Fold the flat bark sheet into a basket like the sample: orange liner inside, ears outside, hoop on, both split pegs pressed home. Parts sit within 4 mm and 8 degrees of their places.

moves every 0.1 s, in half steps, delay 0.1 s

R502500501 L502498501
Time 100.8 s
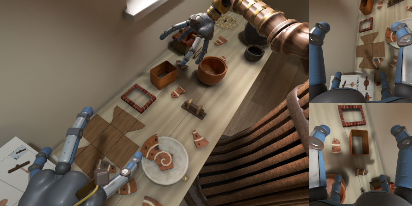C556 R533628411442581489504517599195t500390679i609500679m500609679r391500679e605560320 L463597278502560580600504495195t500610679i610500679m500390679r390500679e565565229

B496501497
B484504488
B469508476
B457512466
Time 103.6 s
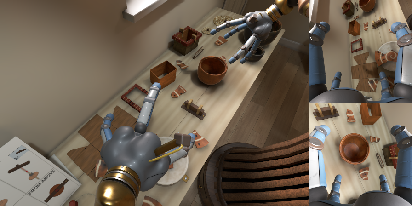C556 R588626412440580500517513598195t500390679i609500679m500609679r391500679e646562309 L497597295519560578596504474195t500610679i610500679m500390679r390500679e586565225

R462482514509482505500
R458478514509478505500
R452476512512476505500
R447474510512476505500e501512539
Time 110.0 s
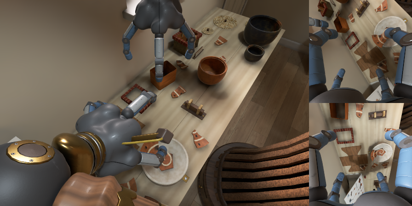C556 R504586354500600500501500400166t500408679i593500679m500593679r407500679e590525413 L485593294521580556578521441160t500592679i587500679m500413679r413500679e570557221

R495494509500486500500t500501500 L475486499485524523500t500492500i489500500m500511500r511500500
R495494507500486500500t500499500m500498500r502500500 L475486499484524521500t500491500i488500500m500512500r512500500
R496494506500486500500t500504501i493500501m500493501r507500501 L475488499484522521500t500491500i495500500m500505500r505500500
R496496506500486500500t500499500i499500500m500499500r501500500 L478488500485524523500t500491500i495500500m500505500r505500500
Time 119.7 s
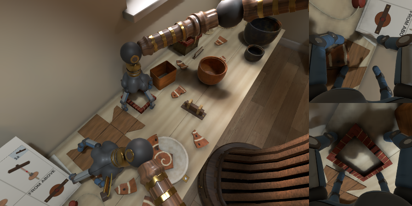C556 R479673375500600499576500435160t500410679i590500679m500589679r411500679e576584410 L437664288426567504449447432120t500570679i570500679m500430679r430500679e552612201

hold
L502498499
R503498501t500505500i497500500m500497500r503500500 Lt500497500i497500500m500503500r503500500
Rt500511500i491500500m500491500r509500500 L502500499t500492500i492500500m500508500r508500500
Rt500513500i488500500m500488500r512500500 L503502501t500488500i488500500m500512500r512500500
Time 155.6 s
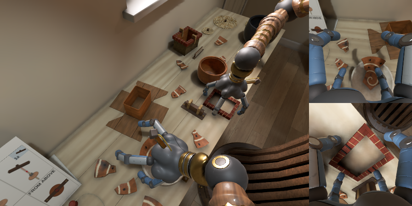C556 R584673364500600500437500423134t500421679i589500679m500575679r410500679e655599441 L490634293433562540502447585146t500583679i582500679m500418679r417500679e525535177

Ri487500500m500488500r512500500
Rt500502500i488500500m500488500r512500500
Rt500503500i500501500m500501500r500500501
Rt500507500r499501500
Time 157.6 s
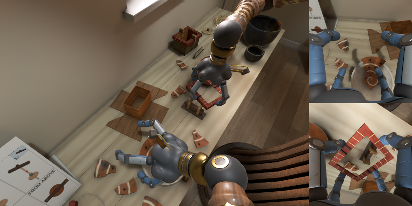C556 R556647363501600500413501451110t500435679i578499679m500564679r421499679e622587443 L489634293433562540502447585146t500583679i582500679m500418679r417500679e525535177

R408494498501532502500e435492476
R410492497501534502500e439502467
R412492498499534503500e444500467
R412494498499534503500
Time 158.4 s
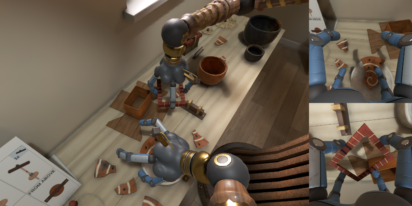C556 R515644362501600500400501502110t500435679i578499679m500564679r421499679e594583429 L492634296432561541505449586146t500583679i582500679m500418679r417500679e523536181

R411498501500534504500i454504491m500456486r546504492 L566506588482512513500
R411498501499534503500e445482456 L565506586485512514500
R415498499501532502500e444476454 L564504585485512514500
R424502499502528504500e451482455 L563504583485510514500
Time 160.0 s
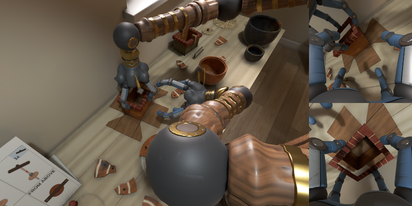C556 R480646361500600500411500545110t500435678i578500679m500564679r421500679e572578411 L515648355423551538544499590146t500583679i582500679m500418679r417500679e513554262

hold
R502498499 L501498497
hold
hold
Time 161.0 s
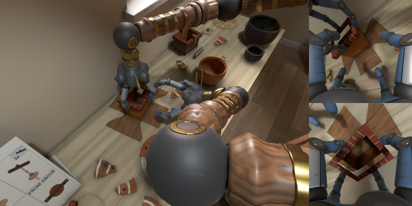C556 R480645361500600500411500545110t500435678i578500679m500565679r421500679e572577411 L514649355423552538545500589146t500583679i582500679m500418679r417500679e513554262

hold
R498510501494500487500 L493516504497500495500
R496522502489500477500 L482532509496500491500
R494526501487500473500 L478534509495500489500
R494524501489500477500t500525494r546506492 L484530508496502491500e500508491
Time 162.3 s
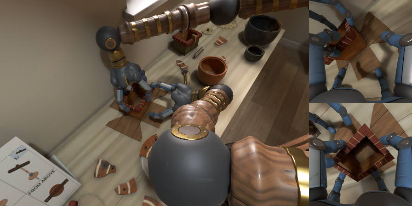C556 R479651361522597489414525544110t500435678i578500678m499565679r421500679e563574398 L507657359429560536545500589146t500583679i582500679m500418679r417500679e513555261

L496492500
L497490499r502500500
L499486498504500507500
L502482499504500509500r505500501
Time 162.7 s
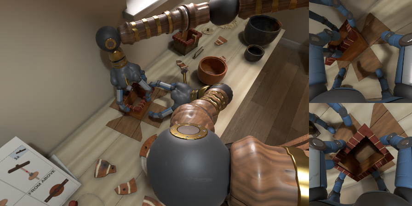C556 R479651361522597489414525544110t500435678i578500678m499565679r421500679e563574398 L506656359428560536545500589145t500583679i582500679m500418679r413500678e513554261

L505478496506500513500r507500501
L506476495509500518500r508500501
Rm500456486r546507491 L507472496511500522500r509500501
L504468498511498523500r510499501
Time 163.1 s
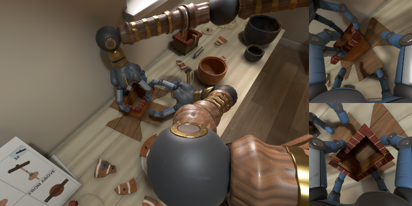C556 R479651361522597489414525544110t500435678i578500678m499565679r421500679e563574398 L508652358424552539546500589145t500583679i582500679m500418679r412501678e513554262

L497464499511498523500r511500501
L494464501512500525500r512499501
L485466505511500523500r512500502
L478470509510500520500
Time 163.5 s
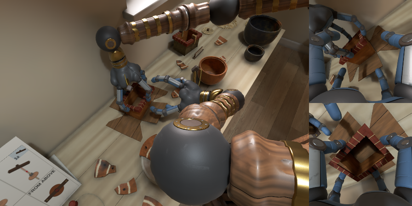C556 R479651361522597489414525544110t500435678i578500678m499565679r421500679e563574398 L509644358418538542545500589145t500583679i582500679m500418679r418500678e514555264

R504510498498500496500 L474474511507500514500
L479478508506498508500r496499501
L500482491512494497500r492499501
L521486474520492486500r490500500
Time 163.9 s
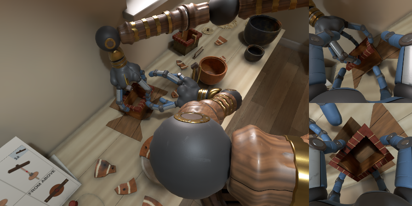C556 R478651361522597488414525544110t500435678i578500678m499565679r421500679e563574398 L504638360415530543545499589146t500583679i582500679m500418679r428500680e514553265

L530504465523490478500r493500499
L531524463523490475500
L524542466523488475500
L515552472523486475500
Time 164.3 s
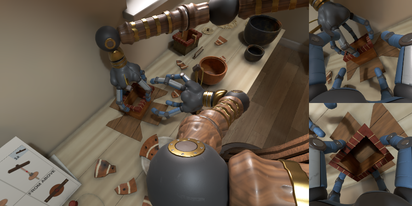C556 R478651361522597488414525544110t500435678i578500678m499565679r421500679e563574398 L510639353417536542537479591146t500583679i582500679m500418679r419500679e513559255

Rt500524494i454506491r546508491 L504556480522486476500r499500500
L495556485522486476500
L489550487521484474500
L489542487521484474500e514544451
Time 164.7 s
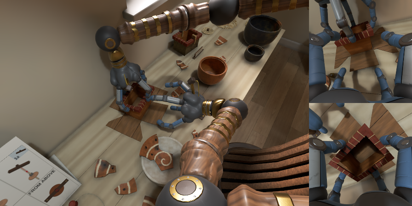C556 R478651361522597488414525544110t500435678i578500678m499565679r421500679e563574398 L511652349420545540520457588146t500583679i582500679m500418679r418500679e516571246

L490536489521484474500
L491528491520486477500
L496514495511492486500
L499504498
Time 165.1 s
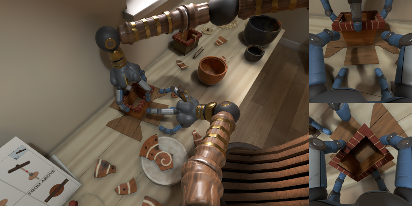C556 R478651361522597488414525544110t500435678i578500678m499565679r421500679e563575398 L509660347425553538500442581145t500583679i582500679m500418679r418500679e519579236

L500500500500500500500
hold
hold
hold
L489500505503500505500t500495500i496500500m500504500r504500500
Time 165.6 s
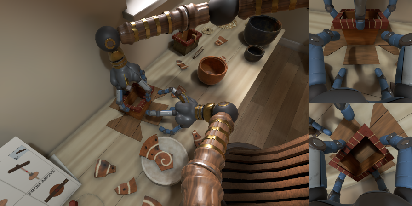C556 R478651361522597488414525544110t500435678i578500678m499565679r421500679e563575398 L508661346425554538498441581145t500583679i582500679m500418679r418500679e519580235

R504508500 L477498511505500511500
R504506500 L483494511507500514500m500504500r504500500
R504504500 L494488505508500516500t500498500i496500500m500505500r504500500
R505502497 L496478502511500522500i496500500r504500500
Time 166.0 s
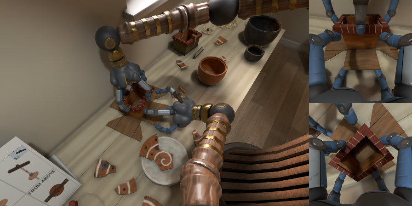C556 R478651361522597488414525544110t500435678i578500678m499565679r421500679e563575398 L504660348422548539502438579138t500579679i579500679m500421679r421500679e519581237

R505500497 L493472504513500527500t500498500
R504498500t500523495 L489474505516500528500t500497500
R504498500 L486476507517500530500t500500499i498500500m500503500r503500500
L484480508515500531500t500494499i488500499m500513499r513500499
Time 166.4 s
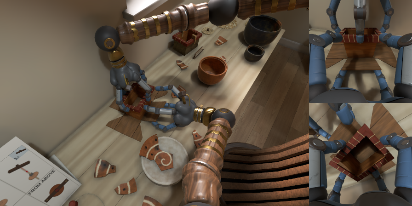C556 R479651361523597488414526544110t500436678i578501678m500565679r421501679e563575398 L502655349415529543513432572132t500576679i575500679m500424679r424500679e521583239

L482484509514500529500t500492500i485500499m500516499r516500499
L481490511511500523500t500499500i502500500m500499500r498500500
L479494512509500518500m500493500
L482498509506500513500m500489500
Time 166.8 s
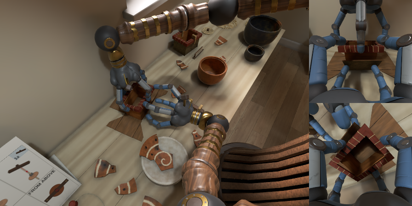C556 R479651361523596488414526544110t500436678i578501678m500565679r421501679e563575398 L498651352411507545528429565116t500570679i565500679m500434678r436500679e523587243

L486498507504500507500t500502500m500492500
L489498505m500495500
Rt500522495i454507491r546508491 L493498504
R504500498505500506500
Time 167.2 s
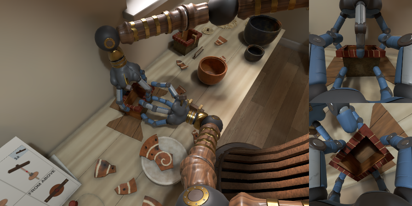C556 R479651361523596488414526544110t500436678i578501678m500565679r421501679e563574398 L494650354411500545532429563131t500574679i574500679m500424679r426500679e524588246

R505502497510500515500
R507504496511500522500e527514533 Lm500499501
R507504496511500523500e527512533 Lm500500501
R507502496511500522500 L502500499
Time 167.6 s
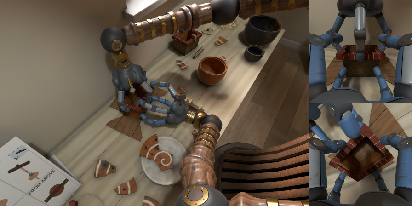C556 R479651361513599494412515545110t500436678i578501678m500565679r421501679e567577404 L494650354411500545531429563132t500575679i574500679m500422679r426500679e524588246

R506502495509500518500 Lm499502500
R505500496503500512500
Lm499502500
R502498499 Lm499502500
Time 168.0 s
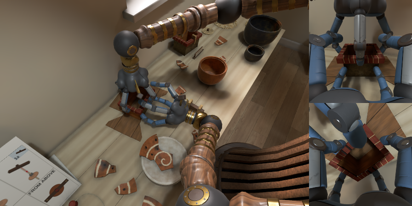C556 R479652361500600500411500545110t500436678i578501678m500565679r421501679e572580409 L494650354411500545532429563132t500575679i574500679m500423679r426500679e524588246

Lm500502500
Lm500503500
hold
L515496490t500506500i506500500m500496500r494500500
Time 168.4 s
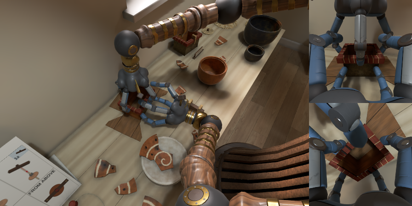C556 R479652361500600499411500545110t500436678i578501678m500565679r421501679e573580409 L494650354411500545532429563130t500575679i574500679m500425679r426500679e524588246

L542494477t500508500i509500500m500492500r491500500e514524469
R504498498502496499500 L565490468494502501500m500491500e524544444
R505498497503490501500 L575486468485502501500m500495500e524540444
R507498496501488502500 L575484468482500500500e522532454
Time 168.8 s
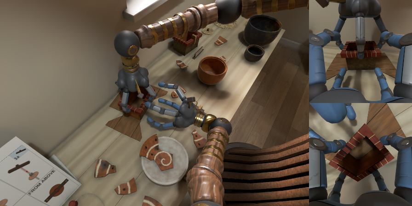C556 R480652361500600500410500543110t500436678i578501678m500565679r421501679e572580409 L504649349411502545532432566144t500582679i582500679m500418679r418500679e526592239

R506498499500490500500 L574488468482500500500e526532458
R504500498499490498500 L574492468483502502500e529534459
R504498498500492500500 L574494468483504502500e530534461
R509498500500490500500 L571492472481502503500e521524479
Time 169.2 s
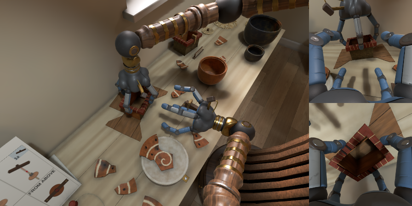C556 R480652361500600500407500536110t500436678i578501678m500565679r421501679e573579410 L520647342412509546533442575145t500582679i583500679m500417679r418500679e532599229

R519498502500484500500 L565490477475502503500e512512497
R524498504500478500500 L547492492470504503500e513514494
R526500503500470500500 L521494507468504502500e509510496
R525500501500464500500t500521496i454508491r546509491 L505496515468506502500e494496510
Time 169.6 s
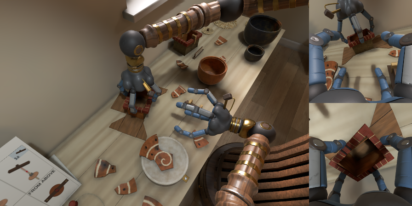C556 R484652361500600500403500523110t500436678i578501678m499565679r421501679e575580412 L532646339413517545535459584145t500582679i583500679m500417679r418500679e536604226

R525500501500464500500 L502496517469506504500e484484521
R520498499499472498500 L500498513476506505500e487486520
R511498499499486498500 L501498506e493492508
hold
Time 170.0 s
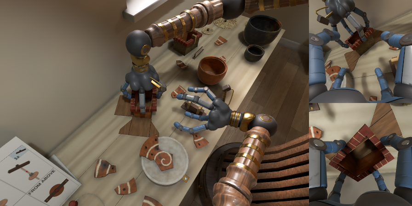C556 R488652361500600500400500499110t500436679i578502678m499566679r421501679e577579416 L532645342414524545540478589145t500582679i583500679m500417679r417500679e534602229

R501498497
hold
hold
R511498499500484500500 L503498505487502502500
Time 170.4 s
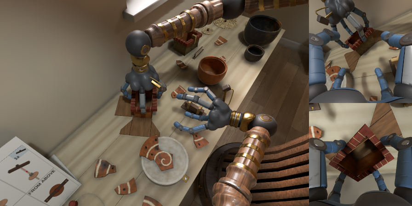C556 R488652361500600500400500499110t500436679i578502678m499566679r421501679e577579416 L532645342414524545540477589145t500582679i583500679m500417679r417500679e534602229

R519498497500468500500 L503498514473506504500
R520498499500464500500 L504496518470508508500
R518498500500464500500r546510491e500488509 L505498515475508508500
R514498502500464500500 L504498507485504505500
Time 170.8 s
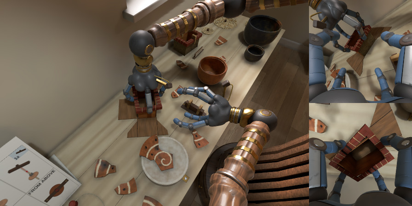C556 R491652361500600500403500477110t500436679i578502678m499566679r421501679e579579418 L532645345415528544545495589145t500582679i583500679m500417679r417500679e531599234

R511498504500464500500 L503498501
R508500503499464498500
R506498504499464498500
R500498504500464500500
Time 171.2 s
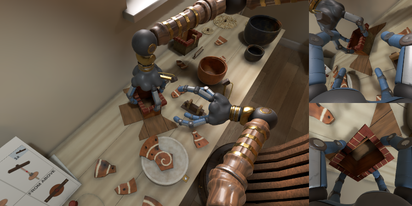C556 R493652362500600500413500451110t500436679i578502678m499566679r421502679e580577421 L533645346415529544546500589145t500582679i583500679m500417679r417500679e530598237

R491498504500464500500e488482499
R486498503500464500500e481478494
R482498500500464500500
R481496498501464502500
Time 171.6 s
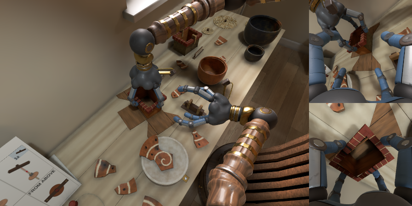C556 R491653363500600500430500429110t500436679i578502678m499566679r421502679e578573421 L533645346415529544546500589145t500582679i583500679m500417679r417500679e530598237

R483496497501466502500
R485498492500464500500
R489498487500464500500
R496498482501464502500
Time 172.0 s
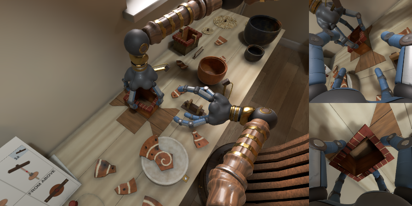C556 R487653362500600500452500412110t500436679i578502678m499566679r421502679e575571419 L533645346415529544546500589145t500582679i583500679m500417679r417500679e530598237

R501498479501464502500e487488491
R505498478500464500500
R505496478500466500500
R499496480500472500500t500519496r546510491
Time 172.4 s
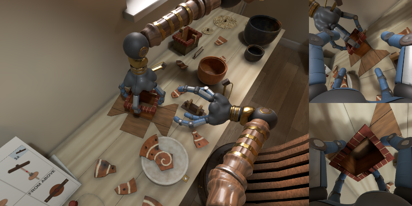C556 R487653358500600500478500403110t500436679i578502678m499566679r421502679e572568417 L533645346415529544546500589145t500582679i583500679m500417679r417500679e530598237

R493498481500480500500
R489498483500482500500
R486498485500482500500
R485498487501482502500
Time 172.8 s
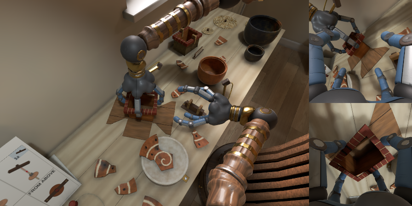C556 R485652355500600500494500400110t500436679i578502678m499566679r421502679e570567414 L533645346415529544546500589145t500582679i583500679m500417679r417500679e530598237

R486498489501482502500
R490498494500474500500
R495496498500468500500e488488490
R499498503500464500500
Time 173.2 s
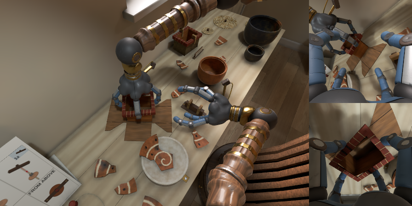C556 R482652353500600500512500401110t500436679i578502678m499566679r421502679e567566411 L533645346415529544546500589145t500582679i583500679m500417679r417500679e530598237

R500498504500464500500
R496498506501464502500
R492498506501464502500
R489498510500464500500
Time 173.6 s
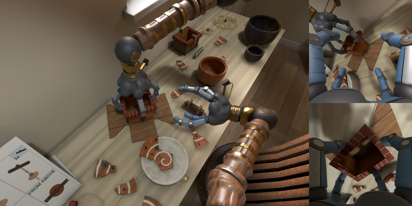C556 R480652354500600500539501408110t500436679i578502678m499566679r421502679e566564411 L533645346415529544546500589145t500582679i583500679m500417679r417500679e530598237

R490498512500464500500e493488495
R490498512500464500500
R492498511500464500500t500518496m500454485r546511490
R494498510500464500500
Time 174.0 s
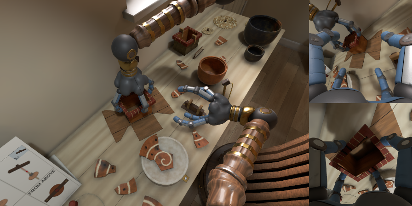C556 R478652357500600500563500422110t500436679i578502678m499566679r421502679e565562411 L533645346415529544546500589145t500582679i583500679m500417679r417500679e530598237

R494498510501464502500
R496498511501464502500
R497498512500466500500 L496498502499500498500
R503498512500466500500e496490500 L466502517494500487500
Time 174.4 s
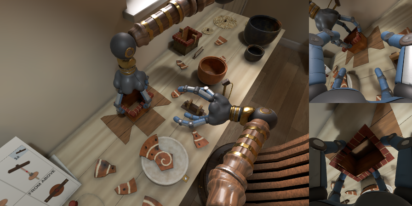C556 R476652359500600500582500442110t500436679i578502678m500566679r421502679e565561411 L532645346415529544546500589145t500582679i583500679m500417679r417500679e530598237

R510498511500464500500 L432508533489500477500e458440509
R516498510500470500500 L416510541486500471500e435396536
R519500506500480500500 L423506542487502473500e437384544
R515498504 L454500525491502482500e462422527
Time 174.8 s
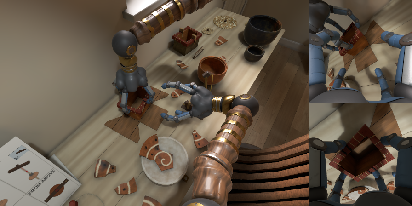C556 R478652361500600500593500463110t500436679i578502678m500566679r421502679e566559413 L518648353421546540545500589145t500582679i583500679m500417679r417500679e523586240

L487496506
hold
hold
R501498497500498500500
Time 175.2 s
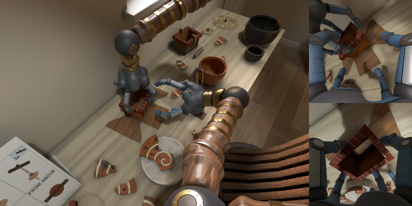C556 R479652362500600500594500465110t500436679i578502678m500566679r421502679e567559415 L514648355424551540546500589145t500582679i583500679m500417679r417500679e518576244

L502500499
L502502499
L502502499
hold
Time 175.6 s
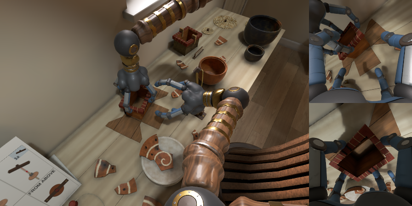C556 R479652362500600500594500466110t500436679i578502678m500566679r421502679e567559415 L514649355424551540546500589145t500582679i583500679m500417679r417500679e518576244

hold
R499498498496506487500i455508490 L491516500497500495500e494482510
R496498497490512476500 L481532503495500489500e487466520
R496498497489514472500 L477532502493500490500e491474513
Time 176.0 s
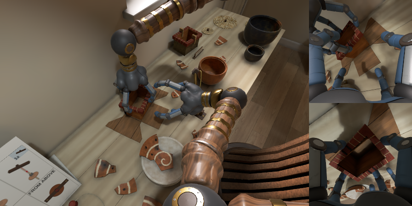C556 R479652362507600497593493463110t500436678i578502678m500566679r421502679e566560413 L513651355425554539546500589145t500582679i583500679m500417679r417500679e517575245

R498500496489514472500 L481528503496500491500e497492504
R501504497491510478500 L486520503497500495500
R504506498495508485500i454509491m497453485 L490512503
R505508497 L487506506
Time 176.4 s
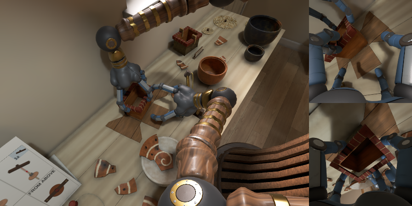C556 R478651361522597489587475457110t500438678i579502678m501567679r422505678e560560403 L509657356428559537546500589145t500582679i583500679m500417679r418500679e516572247

L486502507
Rt500516497i454510491r546507491 L489500505r497501500
L490498503
L494496501r498502501
